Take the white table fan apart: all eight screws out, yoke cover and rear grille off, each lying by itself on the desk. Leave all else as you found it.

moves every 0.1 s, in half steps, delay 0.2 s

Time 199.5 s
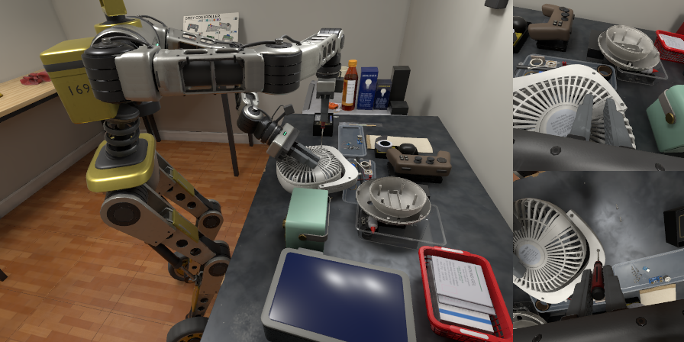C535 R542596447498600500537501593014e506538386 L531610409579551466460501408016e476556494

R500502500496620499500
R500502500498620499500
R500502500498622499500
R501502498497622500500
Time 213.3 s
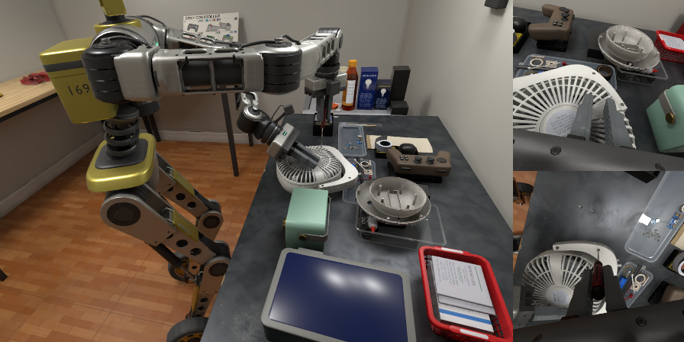C535 R542595447499600500586501552014e506538385 L531610409579551466460501408016e476556494

R501512498503376502500
R500512500503376502500
R500512500502376501500
R500512500500384503500
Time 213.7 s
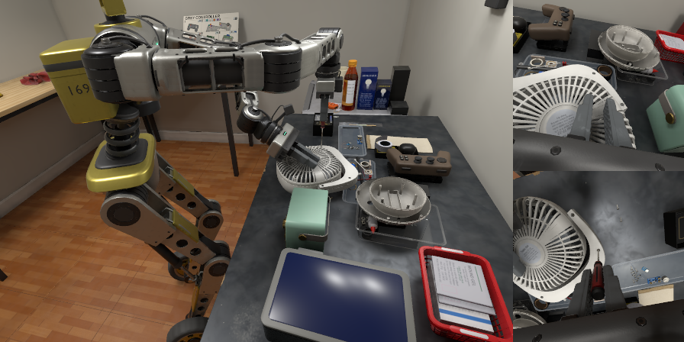C535 R542595447498600500513500599014e506538385 L531610409579551466460501408016e476556494

R500512500500426503500
R500512497499470502500
hold
hold
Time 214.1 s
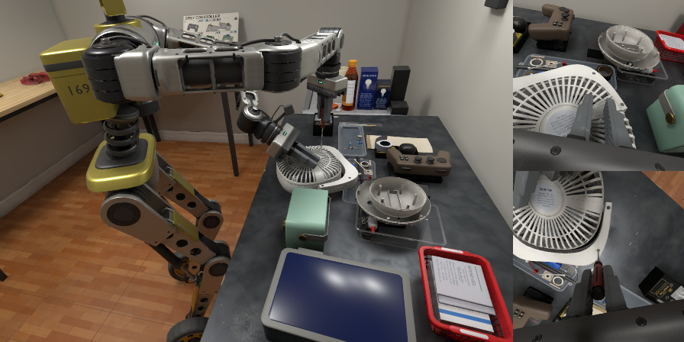C535 R542595447498600500442499582014e506537386 L531610409579551466460501408016e476556494

R501492498 L498498506502500507503
R503472500 L496478512
R504448501 L497468538499496504500
R500436503500502500500 L492474567499494502500
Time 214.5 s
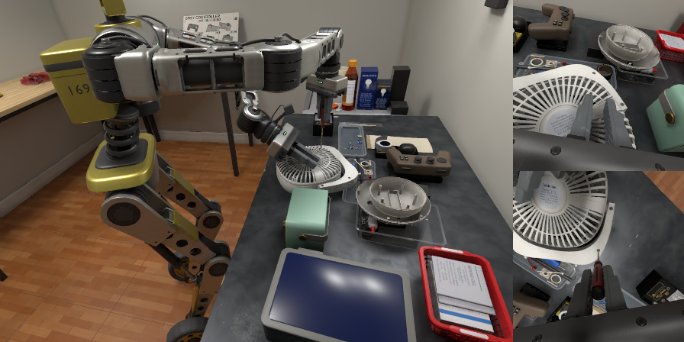C535 R542595447498600500440499580014e506537386 L530610409578552466460501408019e476556495

R498444503500516500500 L491488591500494500500
R494460505500534500500 L489498600500494500500
R488478509500558500500 L489502604500492500500
R483492512500580500500 L489502604500490500500
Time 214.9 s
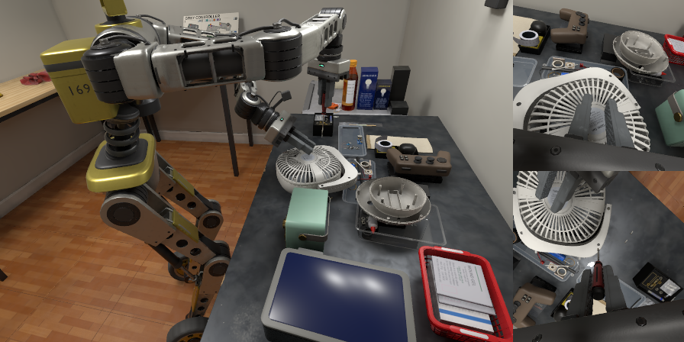C535 R542583448498600500444499583014e506531386 L529605422579553469463500407019e475551507

R479502514498592499500 L489504604500492500500
R478502513498598499500 L489512600502492501500
R478502513500602500500 L493534582502494501500
R480502513500602500500 L500556560500496500500
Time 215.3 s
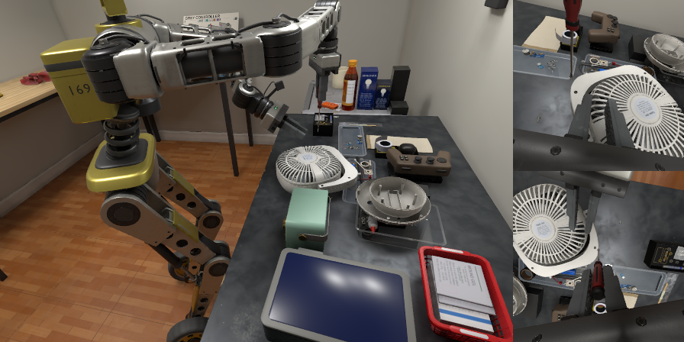C535 R539580450498600500494500600014e506530386 L527605445581553473469500405019e468549525

R480502513499602502500 L505576534
R478500513500602500500 L507582510500498500500
R478500513498602499500 L506578499e498546476
R478500513498602499500 L505564496
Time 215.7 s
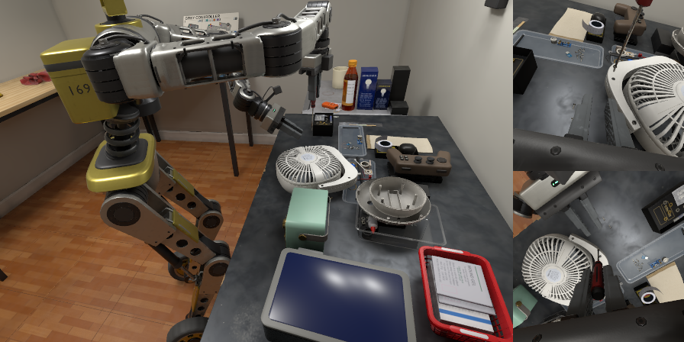C535 R534580453499600501564500577014e506530386 L527615458581553476472500404019e461554533

R479500514500600500500 L503538500
R480502513500598500500 L500514500
R482504511500588500500
R484514508500572500500
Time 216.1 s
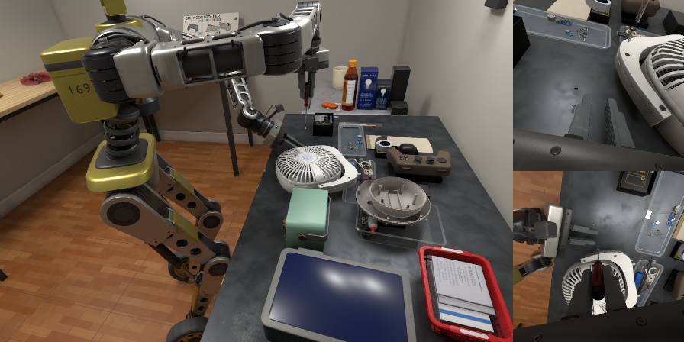C535 R530580456500600500599500513014e506529387 L528629458581553477472500404019e461562529

R490538507500550500500
R495564504499530502500
R497580500499514502500
R500582500
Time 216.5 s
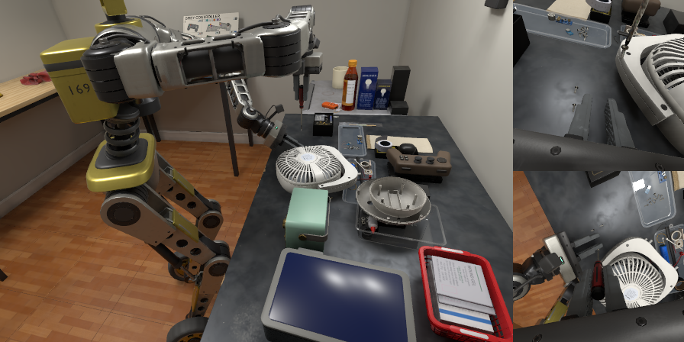C535 R526584458500600500592500461014e506531388 L528629458581553477472500404019e461562529

R500570500
R499552502
R500530500
L500500500500500500481
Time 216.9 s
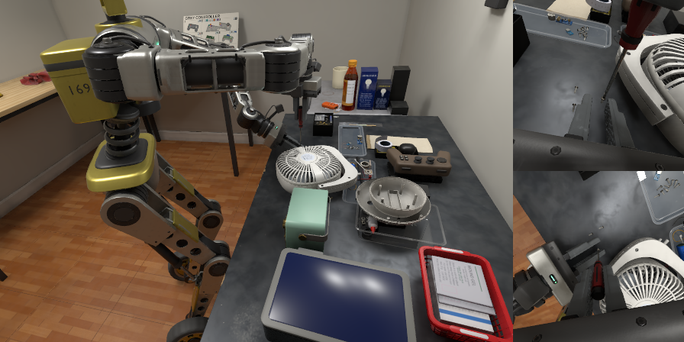C535 R526600458500600500589500455014e506539389 L528629458581553477472500404019e461562529

hold
hold
hold
hold
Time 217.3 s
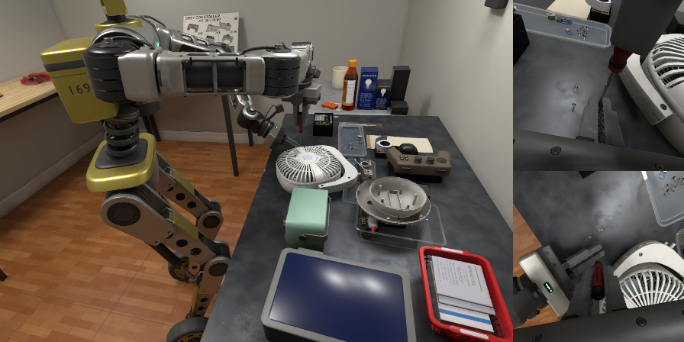C535 R526604458500600500589500455014e505541389 L528629458581553477472500404004e461562529

hold
hold
hold
R497500500
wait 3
R498470499
R498438499
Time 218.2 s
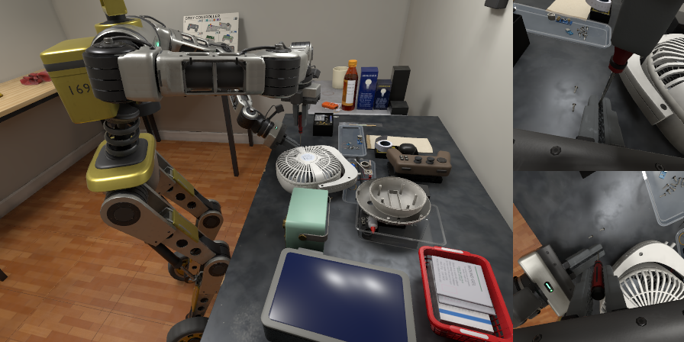C535 R526604458500600500589500455014e506541389 L528629458581553477472500404003e461562529

R501414498498502499500
R502410501500504500500
R511424506500518500500
R518446509500534500500 L501502498500500503500
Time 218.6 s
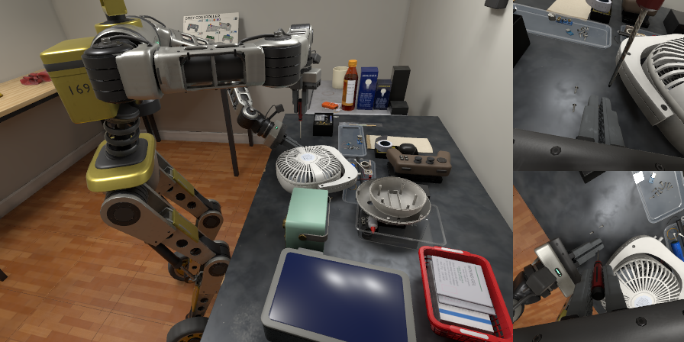C535 R526591458500600500589500454014e506536389 L528629458581553477472500404003e461562529

R525470514499546502500 L501502498504500515500
R529484515500554500500 L500504500508500529500
R531490516498558499500 L500506500511500541500
R532490517498558499500 L499506502514500548500
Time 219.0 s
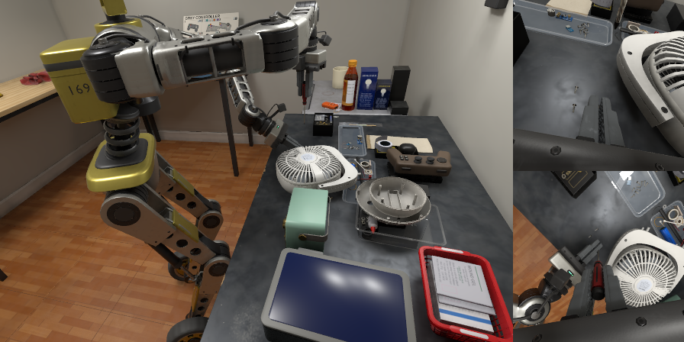C535 R530580460499600500573500432014e506529392 L528629458577560478472500404003e462560528

R532490517500558500500 L496506502514500548500
R531490516500558500500 L496506502512500544500
R531488516498558499500 L497504500507498533500
R531490516498558499500 L496504499504498521512e510486480
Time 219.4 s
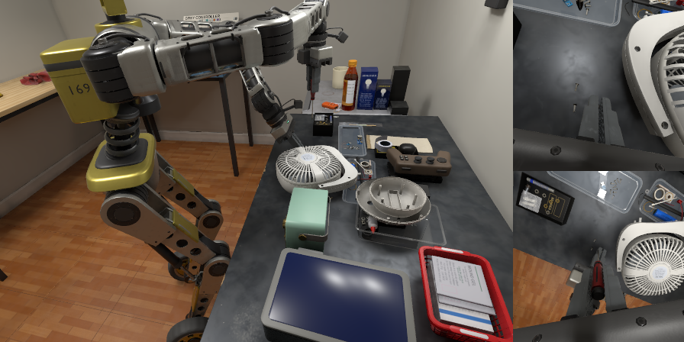C535 R537578464499600499537500407014e504528399 L528630458553583485472501404003e472544521

R526490515500552500500
R522492511500542500500
R514496505500524500500
L498496496
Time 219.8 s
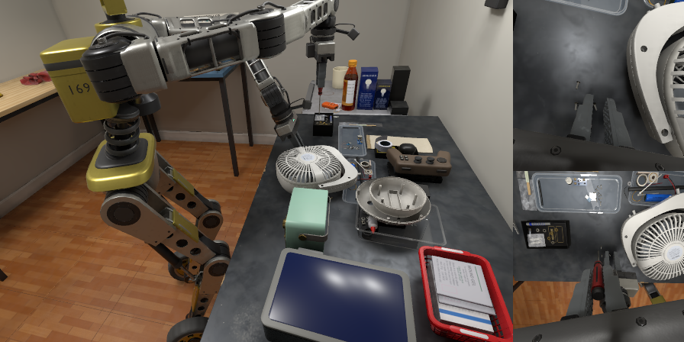C535 R543576467498600499498499400014e501527409 L528630459542590488472500404015e475538516

L500474497496500492500
L503448500495500481500
L502436501491500466500
R498500499500502500500 L501432498487500455500
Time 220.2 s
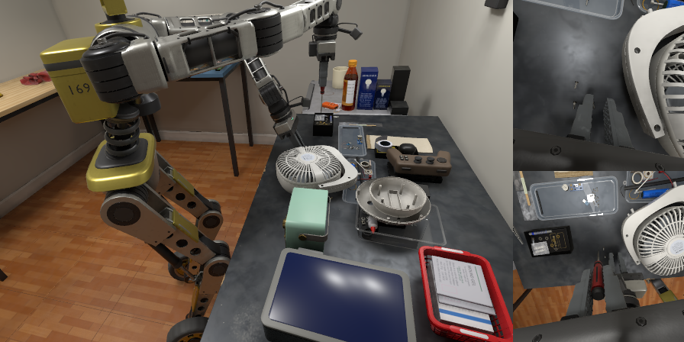C535 R544576467498600499491499400014e499526412 L528626458546588487472500404015e474538517

R488504489498518499500 L500432490486500449500
R475506476498536499500 L498432476486500449500
R463510462500554500500 L490448444489500459500
R455512453500568503500 L483468417490498470500
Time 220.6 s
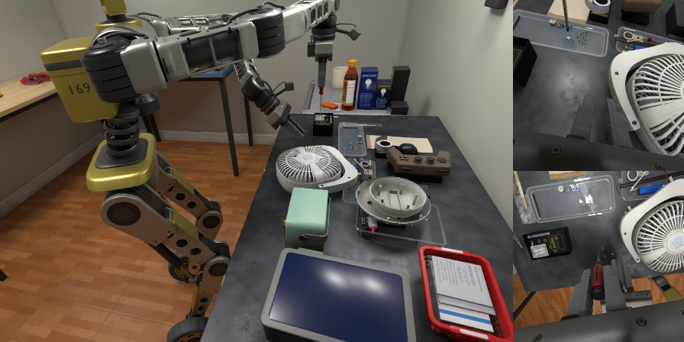C535 R542576466499600498482498402014e500526409 L527612457571567480472501404015e469539527

R450514450500576503500 L478486403493500480500
R449514449499578502500 L478494403495500486500
R447514450499578502500 L478498403497500490500
R449516451499576502500 L479498401497500490500
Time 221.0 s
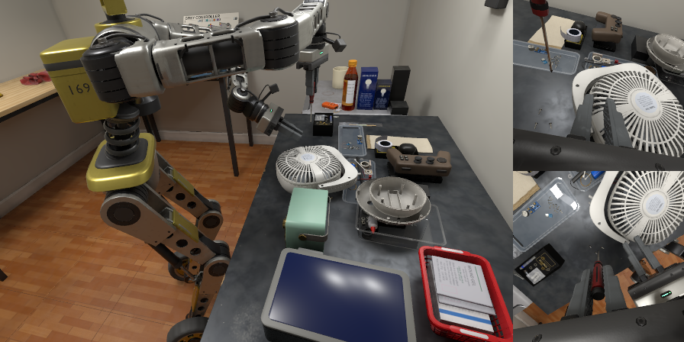C535 R532579456499600499437499423014e506528392 L524606440583550476472500404015e470549521

R459522459499564502500 L478498403498500489500
R469530469499548502500 L478500410497500490500
R480542483499528502500 L484516438498500493500
R492548494 L493532470
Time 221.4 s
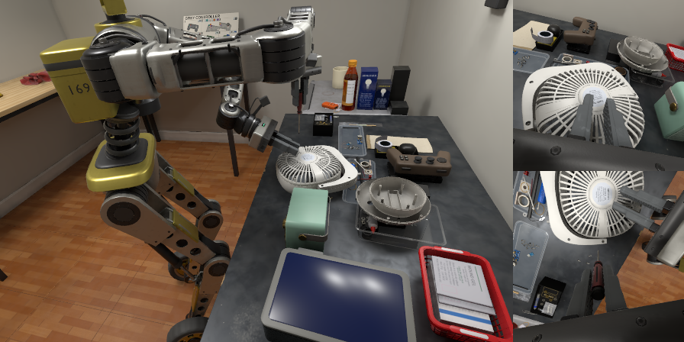C535 R523583446498600500407498463014e507530377 L519605419587544475473500404015e474557503

R498534499 L497534490
R502512501500500500500 L500526497
L497520500
hold
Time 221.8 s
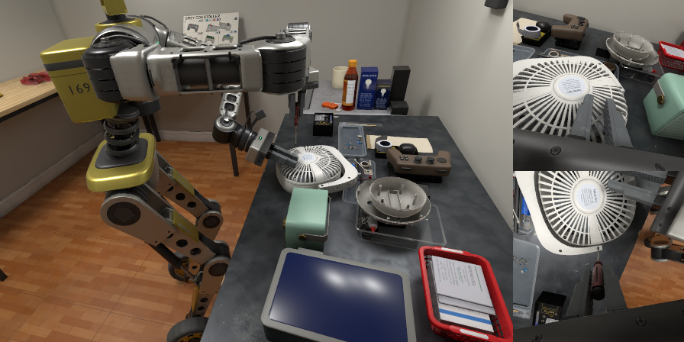C535 R521590445497600499404497471014e506534375 L517610412588540475473500404015e473563494

hold
hold
hold
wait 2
R503500500
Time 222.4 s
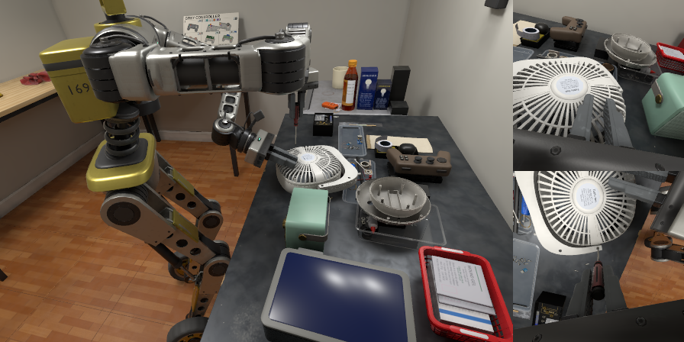C535 R521590445497600499404497471014e506534375 L517610412589539475472500404015e473564493

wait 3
R502514501
R502526501
R502526501
R502518501
